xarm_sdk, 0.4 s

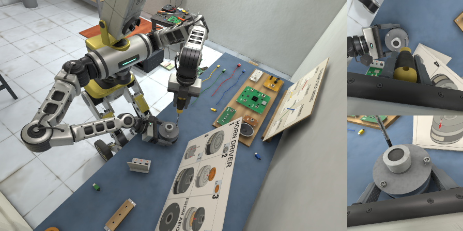R 439 -52 805, 56 66 -50, 76 -65 0, 92. L 454 -19 996, -1 -1 -100, 82 57 -1, 33. Base. Camera 749 -440 1538, -39 51 -77, 71 69 10
right.set_servo_cartesian([439.0, -52.1, 805.0, -179.6, -60.0, 49.1])
right.set_gripper_position(714)
left.set_servo_cartesian([454.0, -18.8, 996.1, -179.4, 0.2, 124.6])
left.set_gripper_position(251)
base.move(0.0, 0.0, 0.0)

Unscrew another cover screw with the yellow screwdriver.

right.set_servo_cartesian([439.1, -52.0, 804.1, -180.2, -59.8, 49.7])
right.set_gripper_position(681)
left.set_servo_cartesian([452.6, -17.6, 996.1, -179.7, 0.6, 68.9])
left.set_gripper_position(136)
